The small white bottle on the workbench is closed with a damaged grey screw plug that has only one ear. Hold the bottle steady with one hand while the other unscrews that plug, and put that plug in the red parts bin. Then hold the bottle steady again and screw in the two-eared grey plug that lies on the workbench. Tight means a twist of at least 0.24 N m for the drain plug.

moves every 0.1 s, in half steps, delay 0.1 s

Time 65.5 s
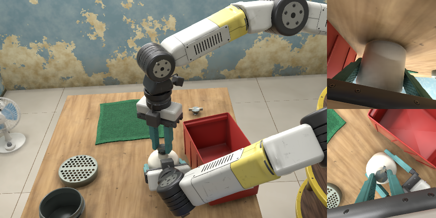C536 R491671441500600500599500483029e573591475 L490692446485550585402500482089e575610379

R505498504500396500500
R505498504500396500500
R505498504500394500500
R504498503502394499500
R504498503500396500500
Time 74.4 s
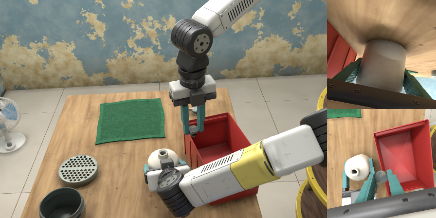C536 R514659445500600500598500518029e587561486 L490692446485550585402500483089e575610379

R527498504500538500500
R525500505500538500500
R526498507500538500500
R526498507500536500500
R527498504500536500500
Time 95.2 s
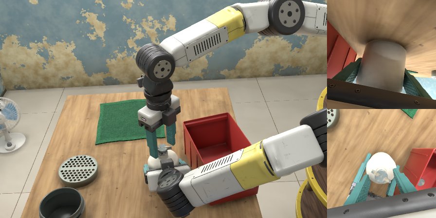C536 R492671441500600500554500584058e571593478 L490692446485550585402500483089e575610379

R504498503500394500500
R504498503500402500500
R504500503500418500500
R504498503500446500500
R504498503498476501500
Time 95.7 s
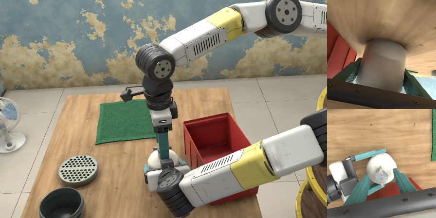C536 R492671441500600500476500597058e571594479 L490692446485550585402500483089e575610379

hold
hold
R504498500500500500460
R503498501500500500460
R504498503500500500460
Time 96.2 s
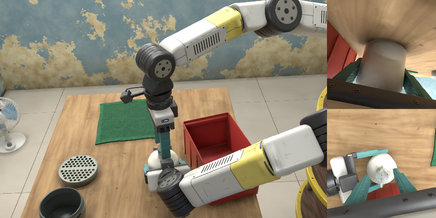C536 R491671441500600500474500596041e571594480 L490692446485550585402500483089e575610379

R504498503500500500460
R504498503501500502470
hold
hold
hold
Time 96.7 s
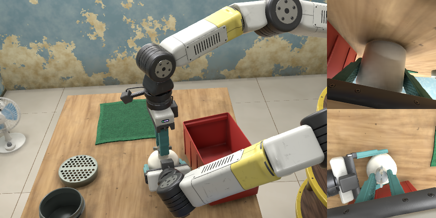C536 R491671441500600500474500596029e571593480 L490692446485550585402500483089e575610378

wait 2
R504498503500530500500
R504498503500560500500
R504498503500582500500
R505498502500598500500
R504498503500604500500
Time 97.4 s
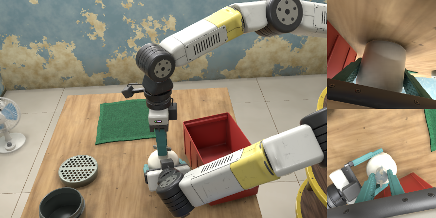C536 R491671441500600500531500595029e571593479 L490692446485550585401500483089e575610379

R504498503500604500500
R504498503500604500500
R505498502500606500500
R505498502502606499500
R505498502502604499500
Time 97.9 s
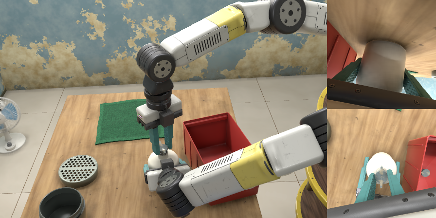C536 R491671441500600500597500525029e572591476 L491692446485550585402500483089e575610379

R504498503500604500500
R504498503500604500500
R504498503500606500500
R505498502500606500500
R505498502500604500500
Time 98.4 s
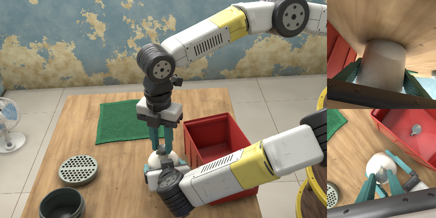C536 R491671441499600500574501433029e573591473 L491692446485550585402500483089e575610379

R505498502499604498500
R505498502499604498500
R505498502500606500500
R505498502500606500500
R505498502498604501500
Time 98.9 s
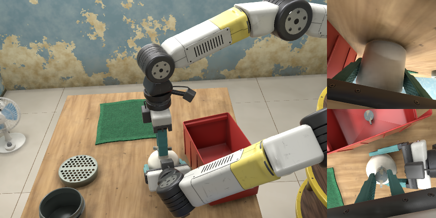C536 R491671441500600501494500400029e574591470 L491692446485550585402500483089e575610378

R505498502498604501500
R505498502499606498500
R504498503499606498500
R505498502498604501500
R505498502500604500500
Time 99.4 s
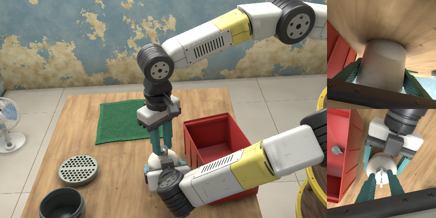C536 R491671441500600500409500459029e575591467 L491692446485550585402500483089e575610378

R505498502500604500500
R504498503500604500500
R504498503500606500500
R504498503500606500500
R505498502500602500500
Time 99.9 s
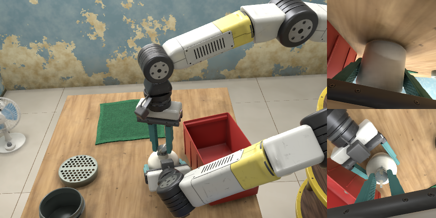C536 R491672441500600500411500546029e576592465 L490692446485550585402500483089e575610379

R505498502500588500500
R505498502500570500529
R504498503500542500500
hold
hold
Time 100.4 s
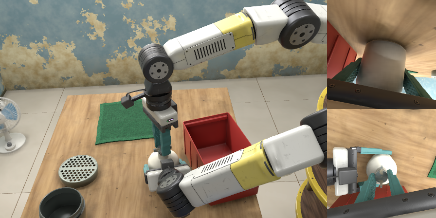C536 R491672441500600500455500589029e577592463 L490692446485550585402500483089e575610379

hold
hold
R504500503500496500500
R504498503500472500500
R505498504500442500500
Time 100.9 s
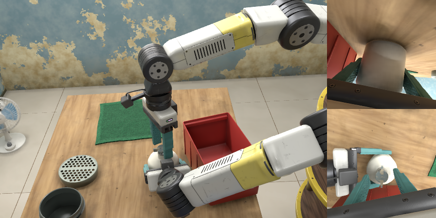C536 R491672440500600500451500587058e576592464 L490692446485550585402500483089e575610379

R505498504500418500500
R504498503498404501500
R504498503498398501500
R504498503500396500500
R503498501500394500500
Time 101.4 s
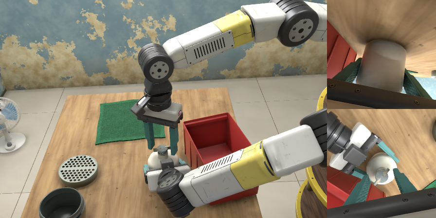C536 R492671441500600500401500512058e576591466 L490692446485550585402500483089e575610379

R504500503500394500500
R504498503500396500500
R504498503500396500500
R504500503498396501500
R504498503498396501500
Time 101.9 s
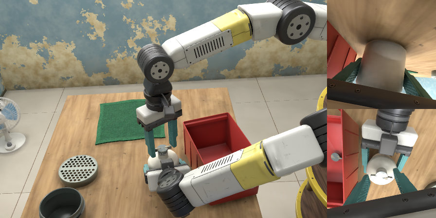C536 R491672441500600500429500430058e575591469 L490692446485550585402500483089e575610379

R504498503500396500500
R504498503500396500500
R505498504500396500500
R504498503500394500500
R504498503500394500500
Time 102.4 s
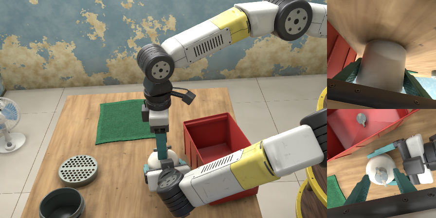C536 R491671441500600500529500404058e574591472 L490692446485550585402500483089e575610379

R504498503500396500500
R505498502500396500500
R505500502500396500500
R504498503500396500500
R504498503500396500500
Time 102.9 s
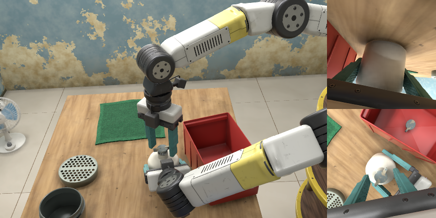C536 R491671441500600500596500472058e573592474 L490692446485550585402500483089e575610379

R504500503498396501500
R504500503498396501500
R504498503500396500500
R504498503500394500500
R504498503500394500500
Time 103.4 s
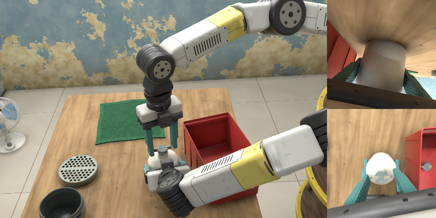C536 R492672441500600500576500565058e572593477 L490692446485550585402500483089e575610379

R504498503500396500500
R504498503500396500500
R504498503498398501500
R504498503498412501500
R504498503500430500500
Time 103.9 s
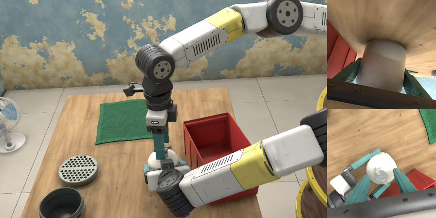C536 R491671441500600500499500600058e571594479 L490692446485550585402500483089e575610378

R504500503500460500500
R504498503498486501500
hold
R505498502500500500460
R504498500500502500460
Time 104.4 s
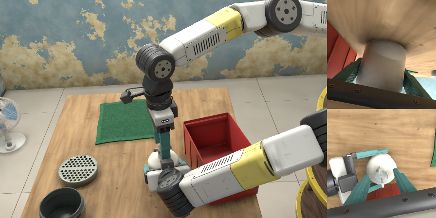C536 R492671441500600500473500596058e571594480 L490692446485550585402500483089e575610378

R503498501501502502460
hold
R504498503500500500460
R504498503500500500471
hold
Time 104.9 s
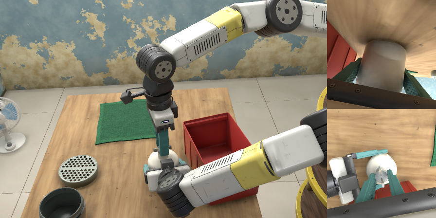C536 R491671441500600500474500597029e571594479 L490692446485550585402500483089e575610379

hold
hold
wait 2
R504498503500528500500
R504498503500560500500
R505500502500582500500
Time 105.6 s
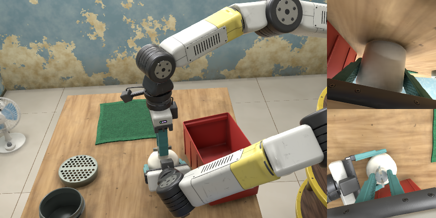C536 R491671441500600500504500600029e571593479 L490692446485550585402500483089e575610379

R504500503500596500500
R504500503500604500500
R504500503500604500500
R504500503500604500500
R504500503500606500500
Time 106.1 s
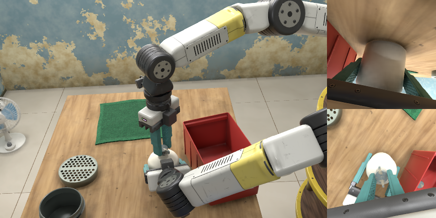C536 R491672441500600500579500561029e572593476 L490692446485550585402500483089e575610379

R504500503500606500500
R505498502500604500500
R505498502500604500500
R505500502500604500500
R505500502500606500500
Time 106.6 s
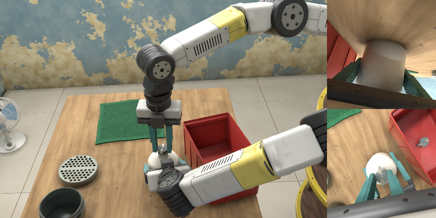C536 R491672441500600500595500467029e573591474 L491692446485550585401500483089e575610379

R505500502500606500500
R505500502500604500500
R505500502500604500500
R505500502500604500500
R505500502500606500500
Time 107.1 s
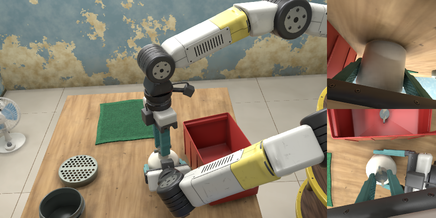C536 R491672441500600500524500403029e574591471 L491692446485550585402500483089e575610378

R505500502500606500500
R505500502500604500500
R505500502500604500500
R505500502500604500500
R505500502500604500500
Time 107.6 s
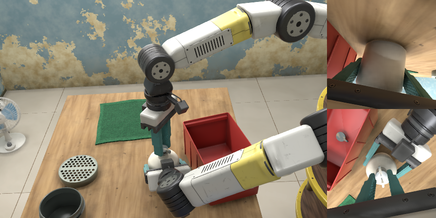C536 R491672441500600500425500434029e575591468 L491692446485550585402500483089e575610378

R505500502500606500500
R505500502499606498500
R505500502500604500500
R505500502500604500500
R505500502500606500500
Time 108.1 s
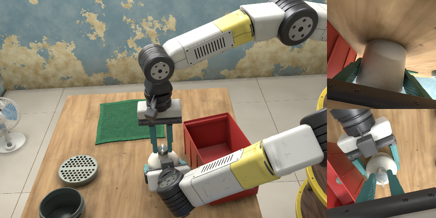C536 R491672441500600500401500517029e576591465 L491692446485550585402500483089e575610378

R504500503500606500500
R505500502500602500500
R505500502500588500500
R503500501500570500529
R504500503500540500500
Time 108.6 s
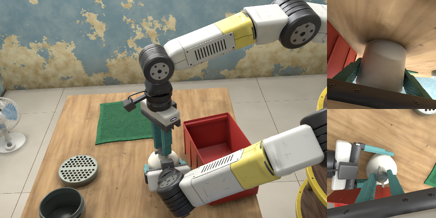C536 R491672441500600500449500586029e577592463 L491692446485550585402500483089e575610379

R504498503500514500500
hold
R504498503
hold
R504498503498494501500
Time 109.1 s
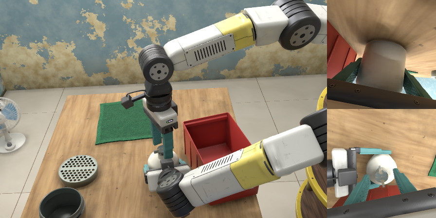C536 R492672441500600500455500589058e577592463 L490692446485550585402500483089e575610379

R504498503498472501500
R504498503500444500500
R504498503500418500500
R502498504500402500500
R502496504500398500500
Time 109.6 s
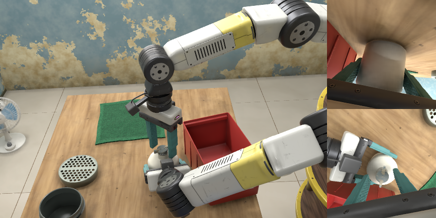C536 R492672441500600500413500549058e576591465 L490692446485550585402500483089e575610379

R504498503500396500500
R504498503500396500500
R504498503500396500500
R504500503500396500500
R504500503500396500500
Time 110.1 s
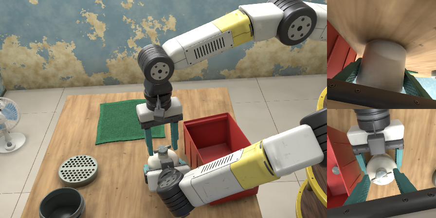C536 R491672441500600500416500446058e575591467 L490692446485550585402500483089e575610379

R504498503500396500500
R504498503500394500500
R505498502500394500500
R505498502499396498500
R504498503499396498500
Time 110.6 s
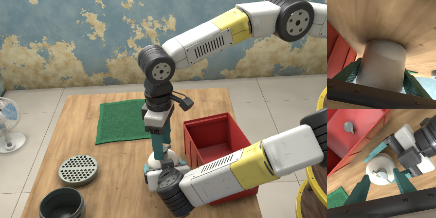C536 R492672440500600500490500401058e574591470 L490692446485550585402500483089e575610379

R502500504500396500500
R504498503498396501500
R504498503500396500500
R504498503500396500500
R505498502500396500500
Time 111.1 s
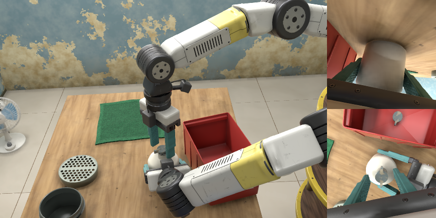C536 R491672441500600500583500445058e573592473 L490692446485550585402500483089e575610379

R505498504500396500500
R504498503500394500500
R503500501500394500500
R505500502498396501500
R504498503498396501500
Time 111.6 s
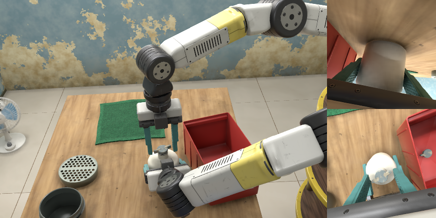C536 R492672441500600500595500531058e572592476 L490692446485550585402500483089e575610379

R504496503500396500500
R504498503500396500500
R504500503500396500500
R504500503500396500500
R504498503500398500500
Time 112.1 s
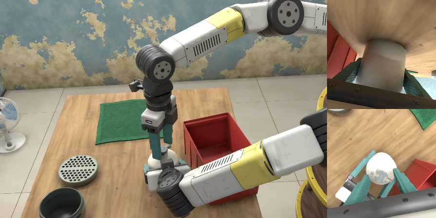C536 R492672441500600500517500599058e571594478 L490692446485550585402500483089e575610379

R504498503498410501500
R504498503498428501500
R504498503500460500500
hold
hold
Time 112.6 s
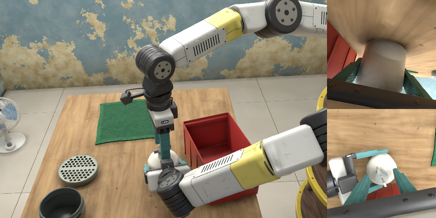C536 R492672441500600500474500597058e571594479 L490692446485550585402500483089e575610379

R504498503498500501460
R504498503498500501460
R504498503501500502460
R504498503501500502460
R504498503500500500465
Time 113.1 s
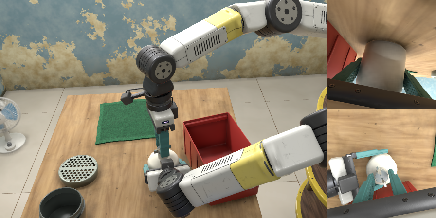C536 R492672441500600500474500596029e571593480 L490692446485550585402500483089e575610378

hold
hold
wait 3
R503498501500530500500
R503498501500560500500
R504498503500582500500
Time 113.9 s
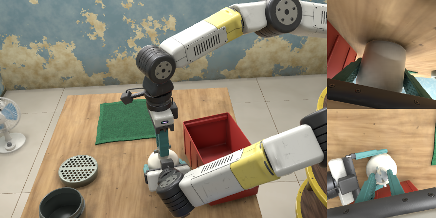C536 R491672441500600500495500600029e571594479 L490692446485550585402500483089e575610379

R504498503500598500500
R504498503500604500500
R504498503500604500500
R504498503500604500500
R504498503500604500500
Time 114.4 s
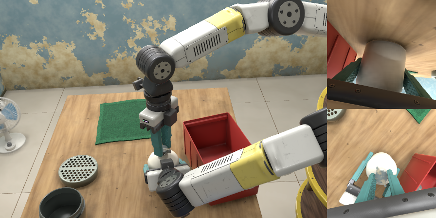C536 R491672441500600500579500561029e572593476 L490692446485550585402500483089e575610379

R504498503500606500500
R505498502500606500500
R505498502500604500500
R504498503500604500500
R504498503500604500500
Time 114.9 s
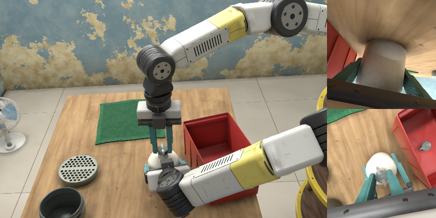C536 R491672441500600500597500477029e573592474 L491692446485550585401500483089e575610379

R505498502500606500500
R505498502500606500500
R505498502500604500500
R505498502500604500500
R505498502500606500500
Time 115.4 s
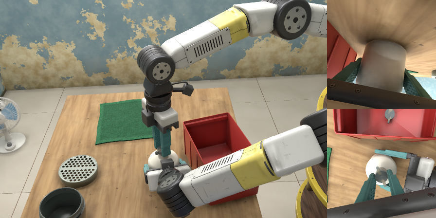C536 R491672441499600500524500403029e574591471 L491692446485550585402500483089e575610378

R505498502499606498500
R505498502499604498500
R505498502500604500500
R505498502500604500500
R505498502500604500500
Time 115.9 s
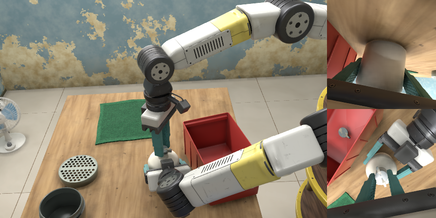C536 R491672441500600500439500421029e575591468 L491692446485550585402500483089e575610378

R505498502500606500500
R505498502498606501500
R505498502498604501500
R505498502500604500500
R504498500499604498500
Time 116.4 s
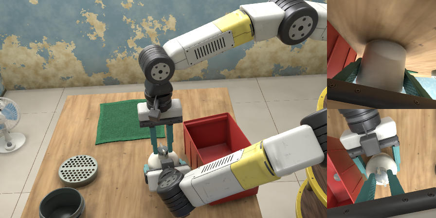C536 R491672441499600500400499507029e576591465 L491692446485550585402500483089e575610378

R504498503500606500500
R504498503500602500500
R505498502500590500500
R504498503500572500529
R504498503500540500500
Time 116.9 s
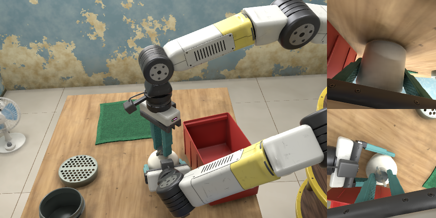C536 R492672441500600500445500583029e577592463 L491692446485550585402500483089e575610379

hold
R504498503500502500500
hold
hold
R504498503500494500500
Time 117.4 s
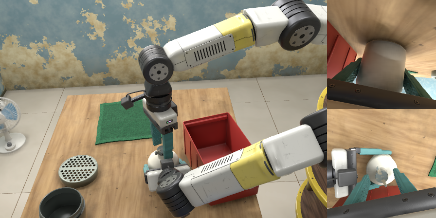C536 R491672441500600500455500589058e577592463 L490692446485550585402500483089e575610379

R504498503500470500500
R505500502500444500500
R504498503498420501500
R504498503498404501500
R503498505500396500500
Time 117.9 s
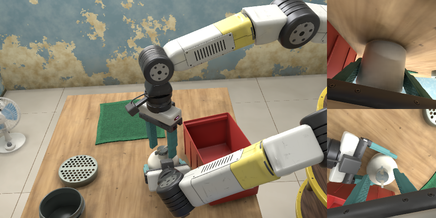C536 R492672441500600500413500550058e576591465 L490692446485550585402500483089e575610379

R504498503500394500500
R504498503500396500500
R504498503500396500500
R504498503500396500500
R504498503500396500500
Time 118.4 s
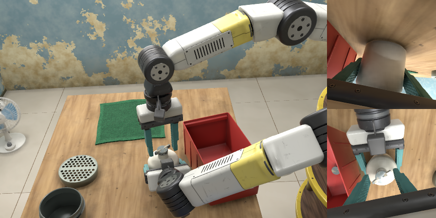C536 R491672441500600500411500454058e575591467 L490692446485550585402500483089e575610379

R504498503500396500500
R504498503500396500500
R505498502500396500500
R505498502500396500500
R504498503500394500500
